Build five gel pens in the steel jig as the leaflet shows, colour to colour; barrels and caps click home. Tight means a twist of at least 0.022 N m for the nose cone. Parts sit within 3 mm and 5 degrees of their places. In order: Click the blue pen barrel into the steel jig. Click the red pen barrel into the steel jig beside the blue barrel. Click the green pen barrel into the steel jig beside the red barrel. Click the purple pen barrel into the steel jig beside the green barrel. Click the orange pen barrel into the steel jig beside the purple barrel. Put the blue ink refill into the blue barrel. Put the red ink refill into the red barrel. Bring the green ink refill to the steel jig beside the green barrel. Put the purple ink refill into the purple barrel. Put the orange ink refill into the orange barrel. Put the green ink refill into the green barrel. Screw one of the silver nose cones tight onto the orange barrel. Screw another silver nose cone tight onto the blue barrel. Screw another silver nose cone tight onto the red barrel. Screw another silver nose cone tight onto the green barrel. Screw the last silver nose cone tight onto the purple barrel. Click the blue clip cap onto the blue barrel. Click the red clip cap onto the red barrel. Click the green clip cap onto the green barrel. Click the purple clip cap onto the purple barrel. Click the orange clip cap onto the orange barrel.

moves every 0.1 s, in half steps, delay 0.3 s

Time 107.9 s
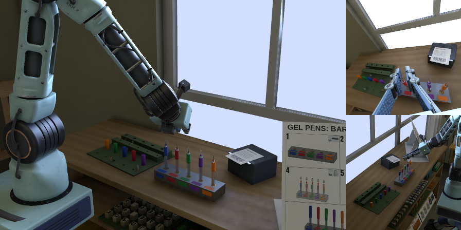C520 R505612526519558579595508471014e436504462

R454498531485536524500e390484584
R436502544481548529500e352496619
R440504540480550530500e344518624
R446504534481550532500e353538617
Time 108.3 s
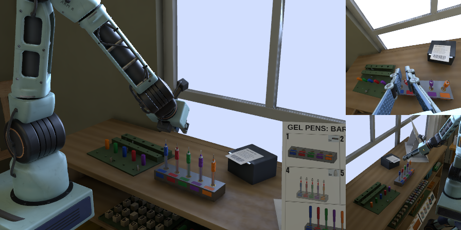C520 R502612528522562575592512462014e432503462

R451504534481548532500e369556610
R451504534482548530500e387568596
R449508534482550533500e406576587
R444512535481554534500e427582585
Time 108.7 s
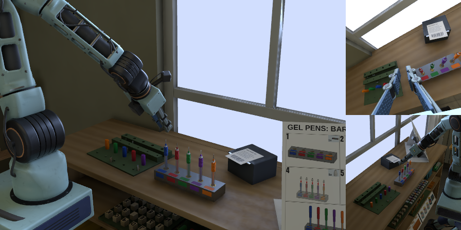C520 R490612536531578554567522429020e400506488

R443522537478558537500e451582586
R444538535477560539500e484572584
R453556530478560537500e511562579
R467570521481554534500e533550576
